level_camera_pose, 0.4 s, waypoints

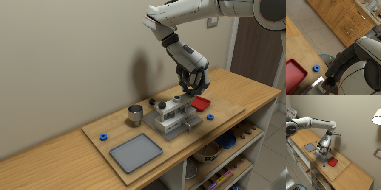R 169 429 738, 1 100 0, 86 0 -51, 17, tips 21 46 176, 33 83 178, 8 84 178, -14 57 86, -30 57 77. Base. Camera 577, -2 52 85, 100 4 0
R542607434501600500586500449017t500500500i500500500m500500500r500500500l500500500 B500500500

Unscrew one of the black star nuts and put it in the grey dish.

R542607434501600500600499491002t501518494i499492497m500492497r499501495l500502496
